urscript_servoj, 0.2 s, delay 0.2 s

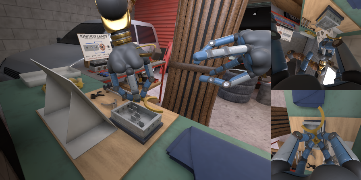R joints 51 32 -90 95 48 -96 95, 538 -93 194, -19 18 -96, 58 -77 -26, 22, tips 0 -20 178, 19 0 179, 0 21 178, -18 0 178. L joints 95 52 -132 116 94 -45 -97, 415 83 293, 6 -86 -50, 36 49 -80, 40, tips 0 30 179, 146 0 157, 0 -29 179, -146 0 158. Torso joints 650. Base. Camera 876 114 395, -77 -48 -42, -54 84 3
servoj([0.8949, 0.5623, -1.5621, 1.6605, 0.8322, -1.6687, 1.6550]) # right
rq_move(227) # right
set_thumb([0.000, -0.020, 0.178]) # right
set_index([0.019, 0.000, 0.179]) # right
set_middle([0.000, 0.021, 0.178]) # right
set_ring([-0.018, 0.000, 0.178]) # right
servoj([1.6552, 0.8992, -2.2994, 2.0320, 1.6438, -0.7841, -1.6943]) # left
rq_move(203) # left
set_thumb([0.000, 0.030, 0.179]) # left
set_index([0.146, 0.000, 0.157]) # left
set_middle([0.000, -0.029, 0.179]) # left
set_ring([-0.146, 0.000, 0.158]) # left
set_torso([0.650])
set_base([0.000, 0.000, 0.0000])

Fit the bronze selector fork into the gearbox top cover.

servoj([1.2198, 0.6178, -1.8266, 1.8889, 0.9368, -1.5724, 1.7953]) # right
rq_move(246) # right
set_thumb([0.000, 0.004, 0.163]) # right
set_index([-0.017, 0.000, 0.153]) # right
set_middle([0.000, -0.014, 0.154]) # right
set_ring([0.016, 0.000, 0.154]) # right
servoj([1.6282, 0.8551, -2.3659, 2.0660, 1.4724, -0.6896, -1.5315]) # left
set_middle([0.000, -0.030, 0.179]) # left
set_ring([-0.146, 0.000, 0.157]) # left
set_base([0.000, 0.000, 0.0003])
